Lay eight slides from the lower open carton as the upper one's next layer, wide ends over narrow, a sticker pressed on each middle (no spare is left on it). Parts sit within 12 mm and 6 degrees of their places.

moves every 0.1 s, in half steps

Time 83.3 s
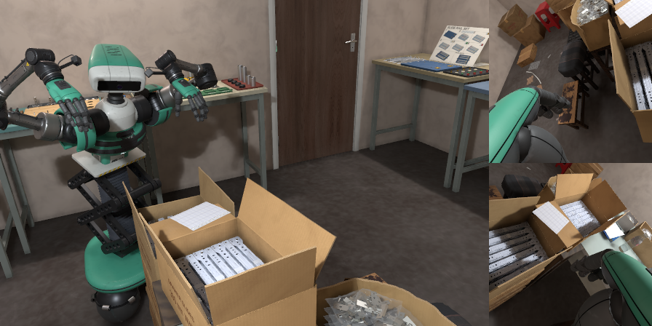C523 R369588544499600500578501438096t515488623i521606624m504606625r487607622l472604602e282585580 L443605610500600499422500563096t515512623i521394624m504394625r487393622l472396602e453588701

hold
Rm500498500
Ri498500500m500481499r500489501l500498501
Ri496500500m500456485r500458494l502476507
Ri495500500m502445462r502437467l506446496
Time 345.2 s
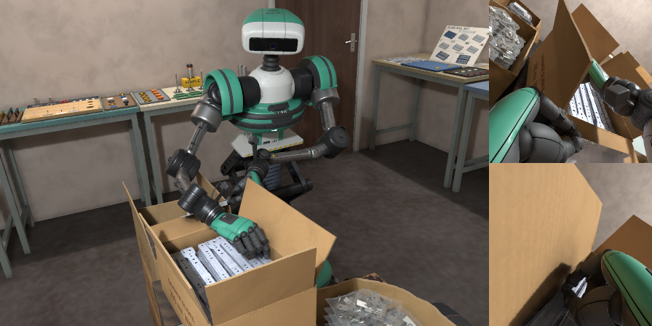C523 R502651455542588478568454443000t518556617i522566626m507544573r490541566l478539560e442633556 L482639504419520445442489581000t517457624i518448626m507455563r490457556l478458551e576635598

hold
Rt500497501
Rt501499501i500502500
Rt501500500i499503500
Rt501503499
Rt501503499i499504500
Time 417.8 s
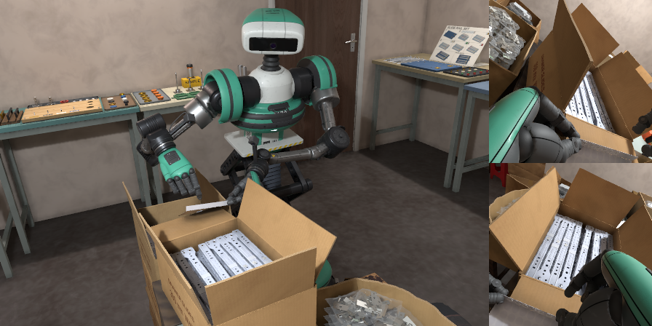C523 R461626493530595507540494409006t515532624i516564625m507543574r490541566l479539559e415625579 L482639503419521445442489581000t515457624i517448626m507455563r490457556l478458551e576635598

Rt500499500i500499500m500500501r500500501l500500501
R499500502l500500501
R499500502502500501500r500500501l500500501
R501502503
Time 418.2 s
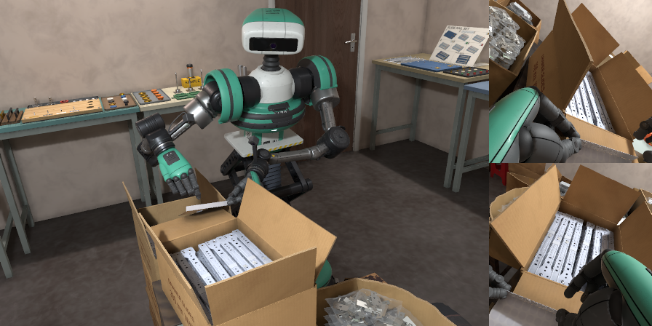C523 R461626494529595508541495409006t515532624i516563625m507543574r490540566l479539560e415626580 L482639503419521445442489581000t515457624i517448626m507455563r490457556l478458551e576635598

R507520505
R512540507502498501500
R515546506
R511536504
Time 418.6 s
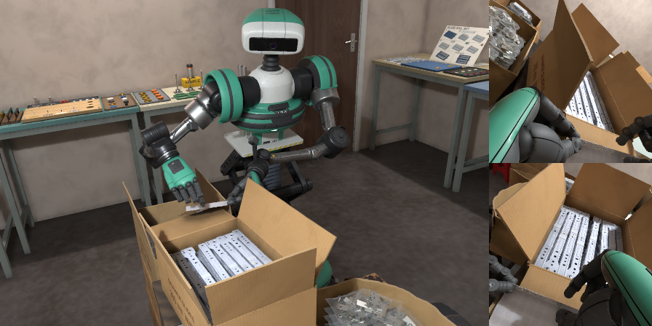C523 R464634495529595509541496409007t515531624i516563625m507543574r490540566l479539560e416629582 L482639503419521445442489581000t515457624i517448626m507455563r490457556l478458551e576635598

R506520502
hold
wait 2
Rt500505500i500496500
hold
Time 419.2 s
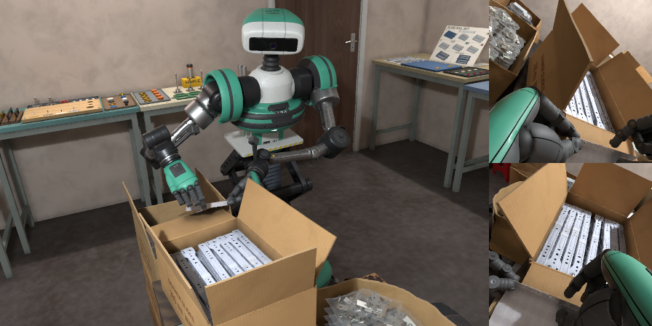C523 R464635495529595509541496409006t515532624i516562625m507543574r490540566l479539560e416630583 L482639503419521445442489581000t515457624i517448626m507455563r490457556l478458551e576635598

Rt500505500i500496500
Rt500504500i500495500
Rt500504500
Rt500504500i501495500 Lt503476489
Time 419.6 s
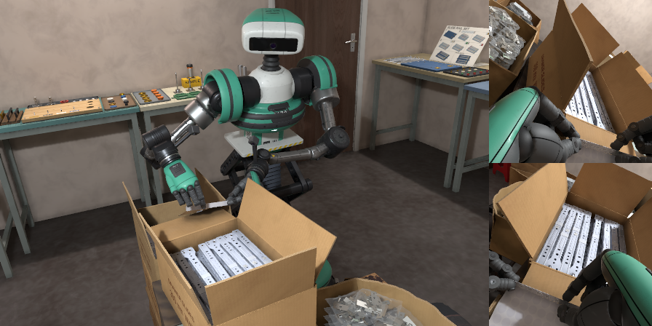C523 R464635495529595509541496409000t515538624i516556626m507543574r490540566l479539560e416630583 L482639503419521445442489581000t515457624i517448626m507455563r490457556l478458551e576635598

Rt500504500i501495500
Rt500501500i501497500
Rt500505498i501495498m500500498r500500498l500500498
Rm500500497r500500497
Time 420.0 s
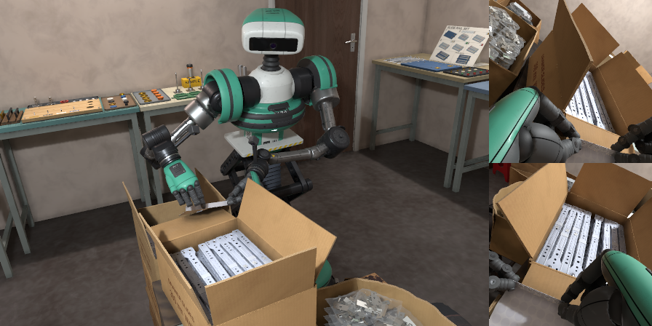C523 R464635495529595509541496409000t515540624i517553626m507543574r490540566l479539560e416630583 L482639503419521445442489581000t515457624i517448626m507455563r490457556l478458551e576635598

Rt500506498i500495498m500500497l501500497
Rm500500497r500500497
Rt500505499m500500497r500500497l501501498
R500498500m500500497l500501498
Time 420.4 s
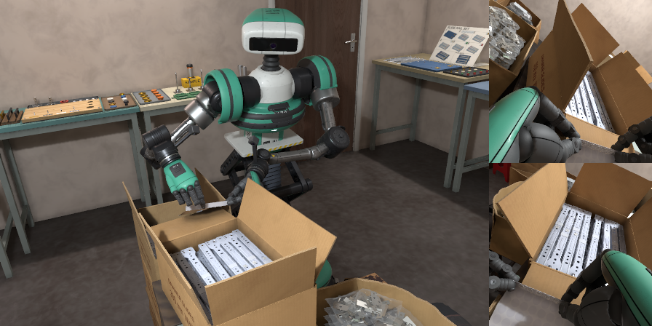C523 R464635495529595509541496409000t515541624i516553625m507544570r490540562l479539557e416630583 L482639503419521445442489581000t515457624i517448626m507455563r490457556l478458551e576635598

R498496499
R494494498
R493492497r499501499l500500499
R491490496
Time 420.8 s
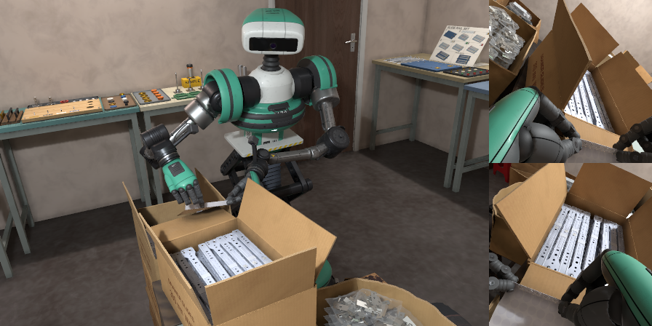C523 R463634495529595509541496409000t516541624i516553625m507544568r490541561l479540555e416630582 L482639503419520445442489581000t515457624i517448625m507455563r490457556l478458551e575635598

R489488496
R489488496
R489488496
R489488496
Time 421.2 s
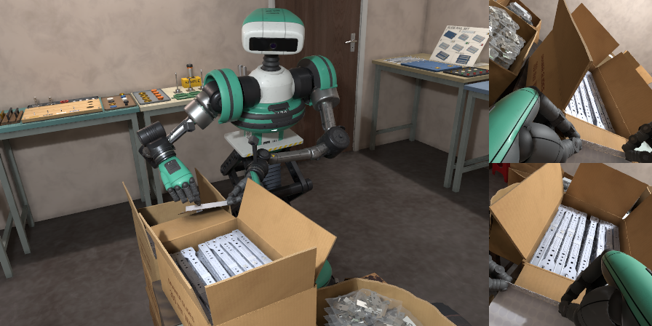C523 R461632494529595509541496409000t515543624i517551625m507544568r490541560l478540555e416628581 L482639503419521445442489581000t515457624i517448626m507455563r490457556l478458551e575635598

R489488496
R491490496
hold
hold
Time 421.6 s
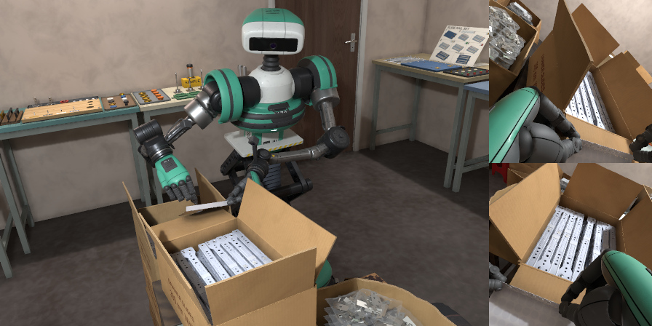C523 R459631493529595509541496409000t515542624i516553625m507544568r490541560l478540555e415627581 L482639503419521445442489581000t515457624i517448626m507455563r490457556l478458551e576635598

hold
Rt501503499i501496499
Rt500498500i500502500m500500502r500500502l500500502
Rt500492500i499507500m499500505r500498503l500500503
Rt500490500i499509500m499500506r501498504l500500503
Ri499508500m500499503r500499503
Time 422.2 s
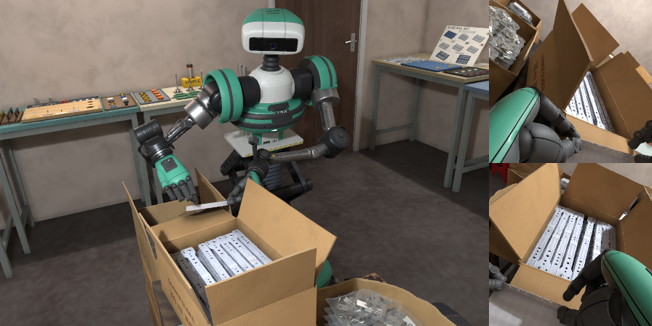C523 R459631493529595509541496409003t515534624i516559625m506543574r490539564l478540557e415627581 L482639503419521445442489581000t515457624i517448626m507455563r490457556l478458551e576635598

Rm500500502r500500502l500500502
hold
Rr500501501
Rl501499501
hold
R509504504
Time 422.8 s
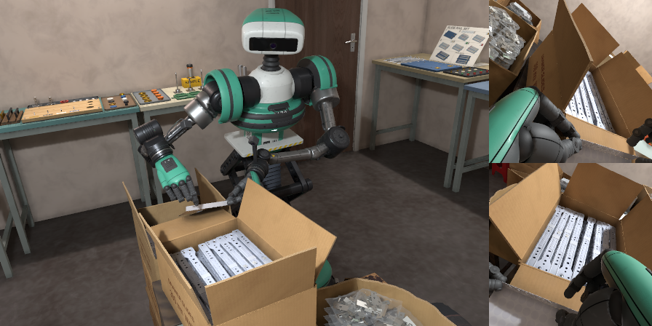C523 R459631493529595509541496409007t515531624i516562625m506543575r490540566l479539560e415627581 L482639503419521445442489581000t515457624i517448626m507455563r490457556l478458551e576635598

R522512509502500501500
R528520511
R520524508
R511520504
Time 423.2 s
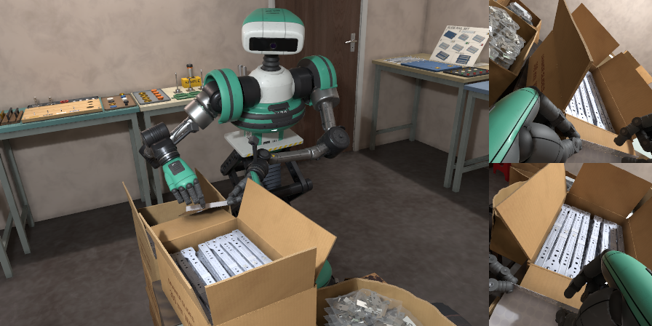C523 R463634495529595510541497409007t515531624i516562625m506543575r490540566l479539560e416629582 L482639503419521445442489581000t515457624i517448626m507455563r490457556l478458551e576635598

R504510501
hold
hold
hold
Rt500505500i500495500
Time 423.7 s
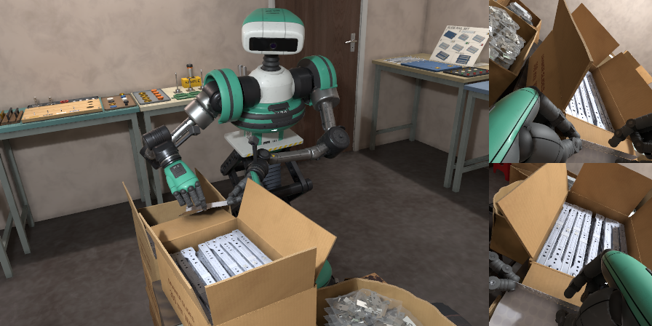C523 R464636495529595510541497409007t515531624i516562625m506543575r490540566l479539560e416630582 L482639503419521445442489581000t515457624i517448626m507455563r490457556l478458551e576635598

hold
Rt500505500i500495500
Rt500505500i501495500
Rt500504500i501495500
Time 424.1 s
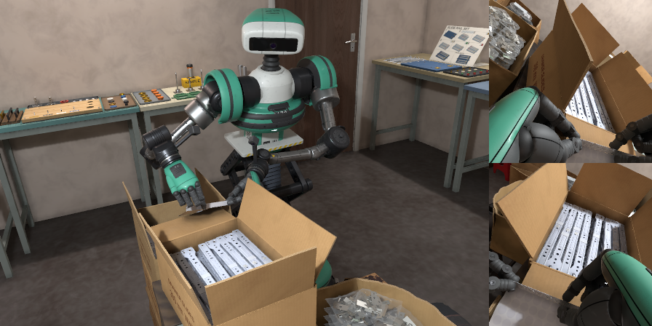C523 R464636495529595510541497409000t515537624i516556626m506543575r490540566l479539560e416630582 L482639503419521445442489581000t515457624i517448626m507455563r490457556l478458551e576635598

Rt500504500i501495500
Rt500505500i500496500
Rt500502499i500497499m500500499
Rt500504498i500495498m500500497r500500498l500500498
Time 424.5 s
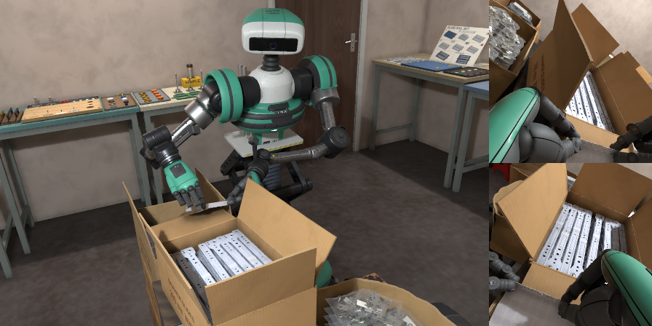C523 R464636495529595510541497409000t515540625i516553626m506543575r490540566l479539560e416630582 L482639503419521445442489581000t515457624i517448626m507455563r490457556l478458551e576635598

Ri501495498r500500497
Rt500506499i501494499m500500497l500500497
Rm500500497r500500497
Rm500500497l501501498
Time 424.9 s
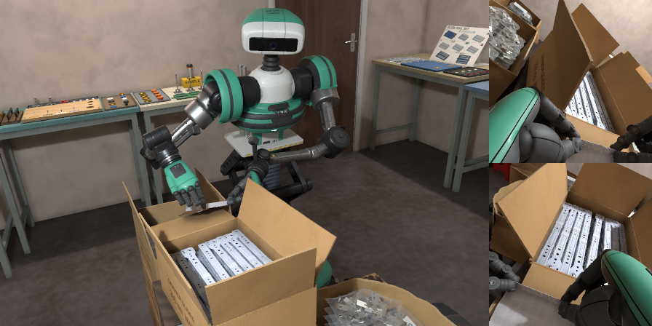C523 R464636495529595510541497409000t515541625i517552626m506544570r490540562l479539557e416630582 L482639503419521445442489581000t515457624i517448626m507455563r490457556l478458551e576635598

Rm500500497r500501498l500501498
hold
R497498501
R496496500
R494494498
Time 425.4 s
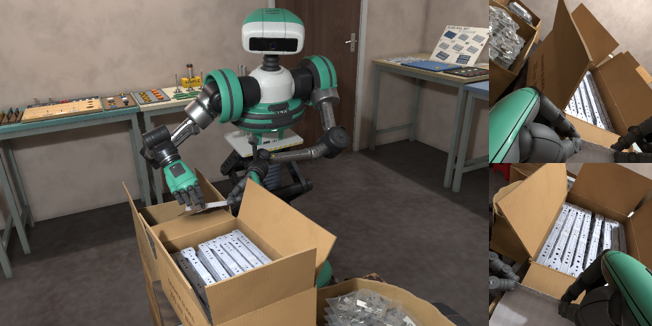C523 R464635495529595510541497409000t515541625i517552626m506544568r490541561l478540555e416630582 L482639503419520445442489581000t515457624i517448626m507455563r490457556l478458551e575635598

R493492497
R491492496
R489490496500500500500
R491490496
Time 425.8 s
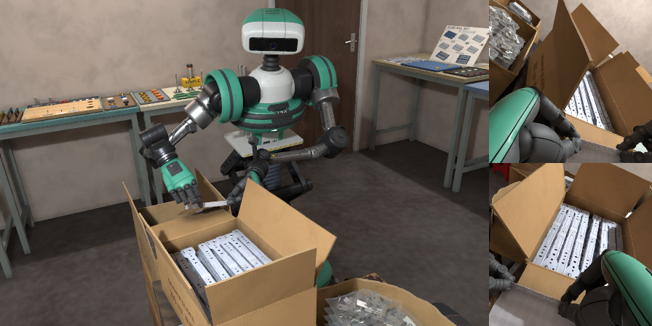C523 R462634494529595510541497409000t515541625i517552626m506544568r490541561l478540555e416629582 L482639503419520445442489581000t515457624i517448626m507455563r490457556l478458551e575635598

R491490496
R491490496
R491490496
R493492497
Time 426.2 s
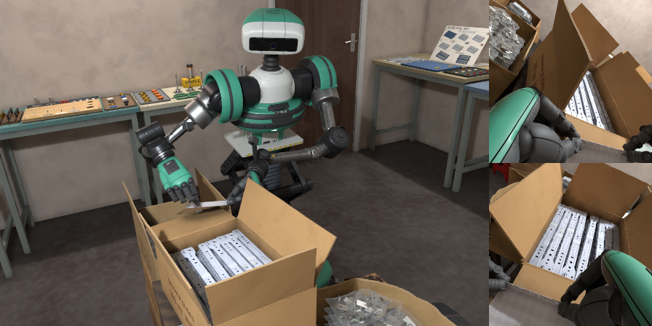C523 R460632493529595510541497409000t515542625i517551626m506544568r490541561l478540555e415628581 L482639503419520445442489581000t515457624i517448626m507455563r490457556l478458551e575635598

hold
Rr500500499
Ri501495498
hold
Rt501505498
hold
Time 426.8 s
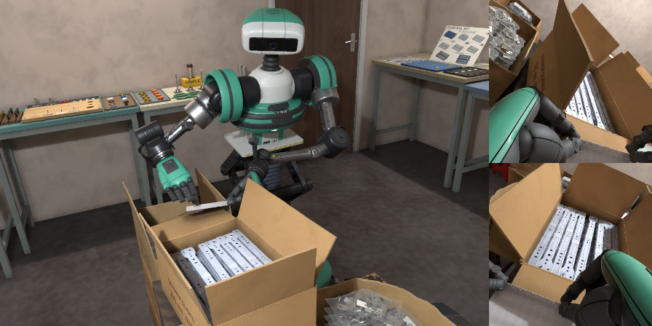C523 R460632493529595510541497409000t515541625i517552625m506544568r490541560l478540555e415627581 L482639503419521445442489581000t515457624i517448626m507455563r490457556l478458551e576635598

Rt501502499i500498499m500500502r500500501l501500501
Rt501495500i499505500m500500504r500499503l501499503
Rt500491500i498510500m500500506r500498504l500499504
Rt500491500l500499504
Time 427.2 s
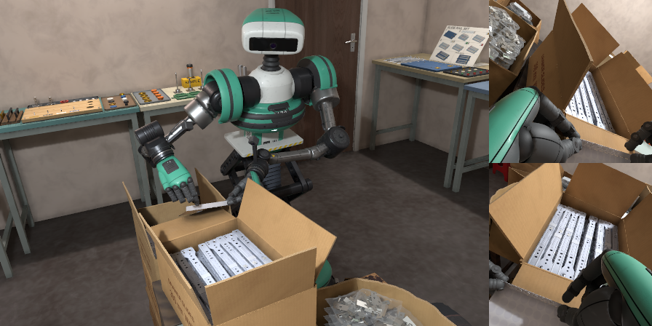C523 R460632493529595510541497409000t515535624i516558625m506543573r490539563l479539558e415627581 L482639503419521445442489581000t515457624i517448626m507455563r490457556l478458551e576635598

Ri499507500r500500502l500500502
Lt502475488
Rr500501501
Rr500501501
hold
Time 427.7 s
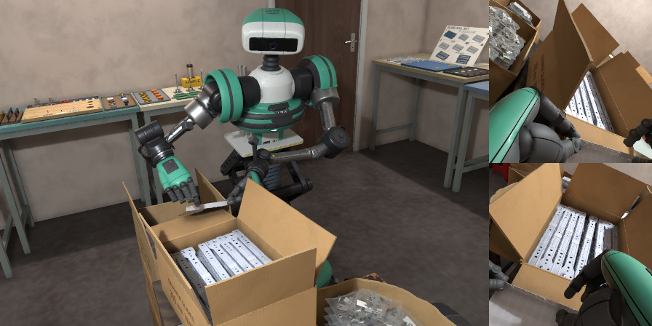C523 R460632493529595510541497409007t515531624i515562625m506544574r490540565l479539559e415627581 L482639503419521445442489581000t515457624i517448626m507455563r490457556l478458551e576635598

R504500501
R513504505
R522512509
R520518508
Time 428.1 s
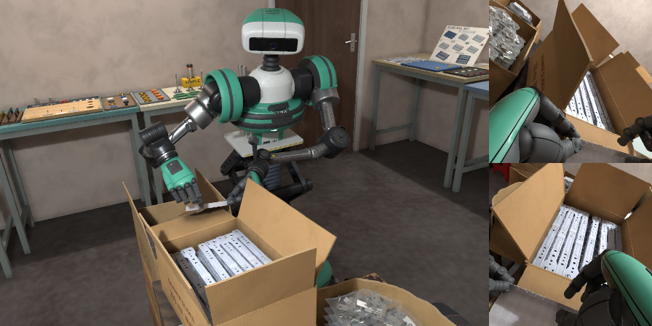C523 R463633494529595510542497409007t515531624i515562625m506544574r490540566l479539559e416628581 L482639503419521445442489581000t515457624i517448626m507455563r490457556l478458551e576635598

R514520508
R505514504
hold
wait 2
R502498501t500505500i500496500
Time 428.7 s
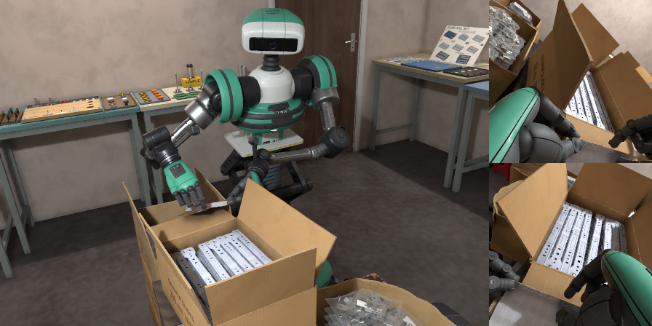C523 R464636495529595510542497409007t515531624i515562625m506544574r490540566l479539559e416630582 L482639503419521445442489581000t515457624i517448626m507455563r490457556l478458551e576635598

hold
Rt500505500i500496500
Rt500505500i501495500
Rt500504500
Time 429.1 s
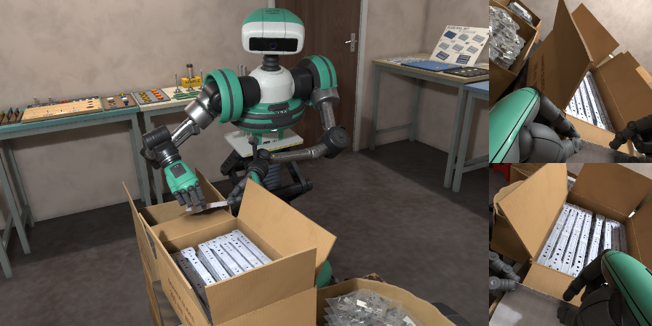C523 R464636495529595510541497409000t515536624i516558625m506544574r490540566l479539559e416630582 L482639503419521445442489581000t515457624i517448626m507455563r490457556l478458551e576635598

Rt500505500i501495500
Rt500505500i500495500
Rt500503499i500497499
Rt501507497i501493497m500500498r500500498l500500498
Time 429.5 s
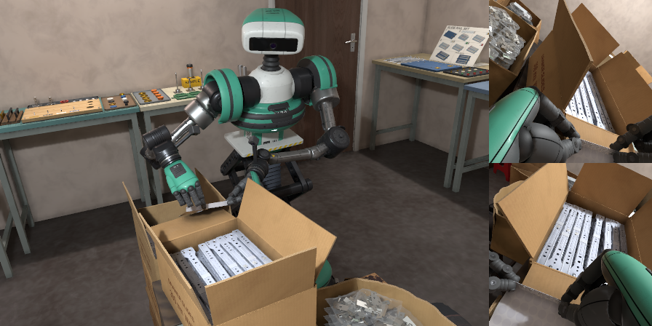C523 R464636495529595510542497409000t515541625i516554626m506544574r490540566l479539559e416630582 L482639503419521445442489581000t515457624i517448626m507455563r490457556l478458551e576635598

Rt501507497i502492497m500500497r500500497l501500497
Rt501512497i501493498m500500497
Rt501511497m500500497r500500497l501501497
Rm500500497r500500497
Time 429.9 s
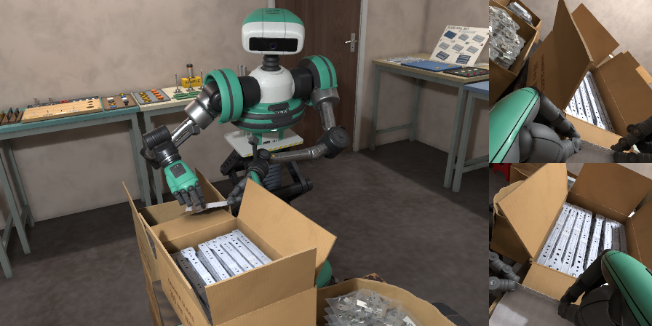C523 R464636495529595510541497409000t515541625i517551626m506544571r491540562l479539556e416630582 L482639503419521445442489581000t515457624i517448626m507455563r490457556l478458551e576635598

Rm500500497l500500498
Rm500500497r499500497l500500498
hold
Rm500500497r500501498l500501498
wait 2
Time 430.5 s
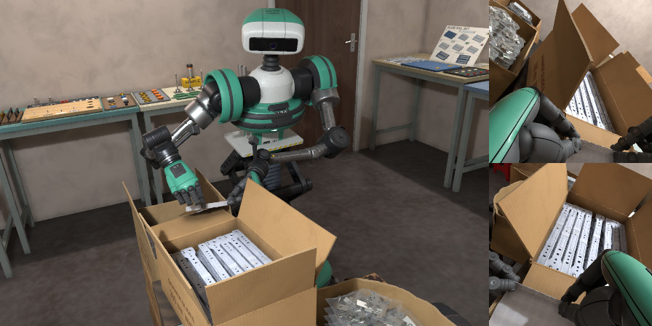C523 R464636495529595510541497409000t515541625i517552626m506544565r490541558l479541552e416630582 L482639503419521445442489581000t515457624i517448626m507455563r490457556l478458551e576635598

R498496499m500501499r499501499l500501499
R496494499
R493492497
R491492496
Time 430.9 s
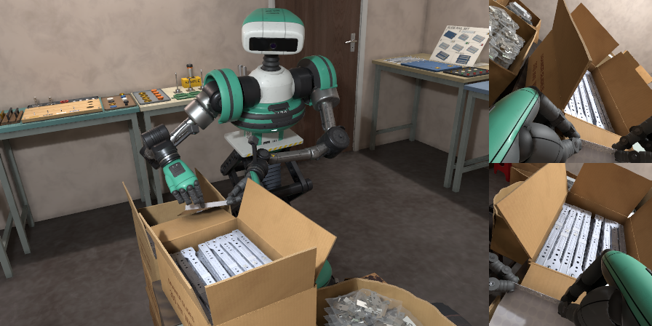C523 R464635495529595510542497409000t516541625i517551626m506545564r490542557l478542552e416629582 L482639503419520445442489581000t515457624i517448626m507455563r490457556l478458551e575635598

R489490496
R487488495
R489488496
R491488496
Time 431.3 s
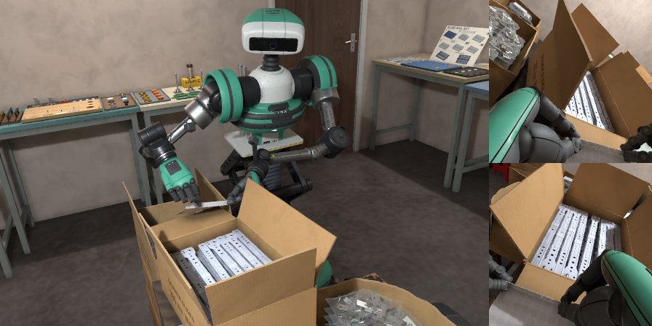C523 R461633494529595510541497409000t516541625i517552626m506545564r490542557l478542552e416628581 L482639503419520445442489581000t515457624i517448626m507455563r490457556l478458551e575635598

R489488496
R489488496
hold
R498498499
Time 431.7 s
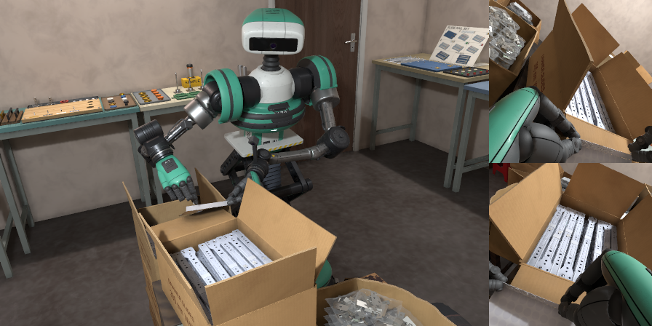C523 R460631493529595510541497409000t515541625i517552626m506545564r490542557l478542552e415627580 L482639503419521445442489581000t515457624i517448626m507455563r490457556l478458551e576635598

hold
R500498500
R504498495
R516498472501496507500
R528500447503494514500
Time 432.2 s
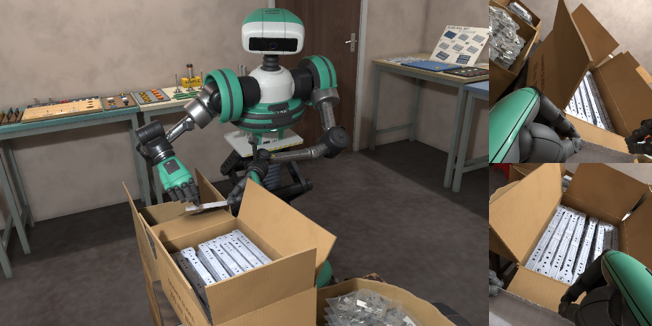C523 R461631489526596512543499410000t515541625i517552626m506545564r490542557l478542552e415625578 L482639504419521445442489581000t515457624i517448626m507455563r490457556l478458551e576635598

R532500437500494515500
R532500442499496513500
R528498447499496513500
R524500445499498513500
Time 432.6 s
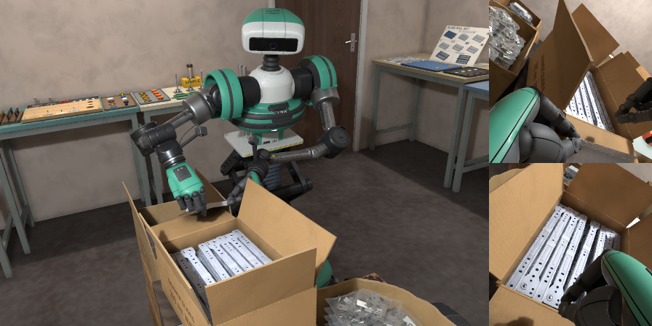C523 R467631477515598514547505412000t515541625i517552626m506545564r490542557l478542552e415610566 L482639503419520445442489581000t515457624i517448626m507455563r490457556l478458551e575635598

R529504438500496515500e558504435
R538508433500496515500e588532426
R548510429500494517500e601526426
R554520425501494520500e604504428
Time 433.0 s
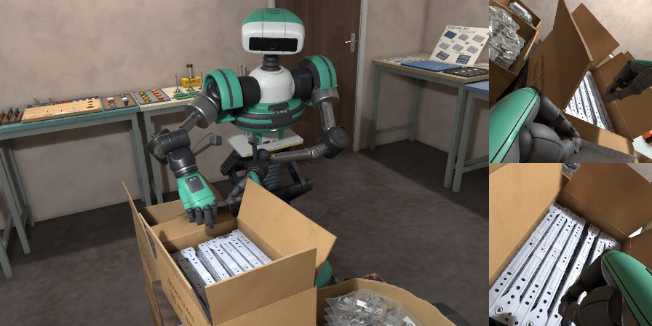C523 R474633463503599515548512413000t515541625i517552626m506545564r490542557l478542552e431613551 L482639503419521445442489581000t515457624i517448626m507455563r490457556l478458551e575635598

R558524424501494520500
R554524435499496519500
R542518454497496514500
R522510478497498507500
